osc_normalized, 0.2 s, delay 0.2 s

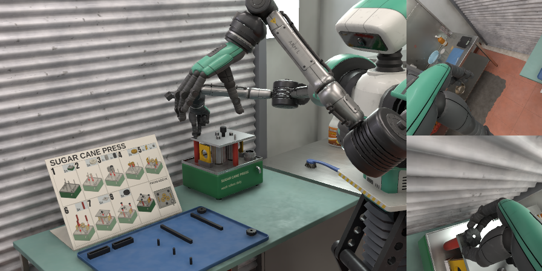R 387 -722 228, 0 0 -100, -28 -96 0, 28, tips 15 24 125, 24 67 125, 5 67 125, -9 41 57, -22 40 52. L 506 208 525, 0 0 -100, -100 0 0, 96, tips 15 12 123, 21 -106 124, 4 -106 125, -13 -107 122, -28 -104 102. Base. Camera 688 1154 739, -17 -95 -26, -98 18 -4

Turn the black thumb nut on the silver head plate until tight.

[0.002, 0.009, -0.006, 0.006, 0.003, 0.607, 0.26, -0.002, -0.007, -0.003, 0.000, 0.006, 0.000, 0.000, 0.000, 0.000, 0.000, 0.000, 0.000, 0.000, 0.000, 0.000, 0.000, 0.000, 0.000, 0.000, 0.000, 0.000, -1.00, 0.000, 0.000, 0.000, 0.000, 0.000, 0.000, 0.000, 0.000, 0.000, 0.000, 0.000, 0.000, 0.000, 0.000, 0.000, 0.000, 0.000, 0.000]
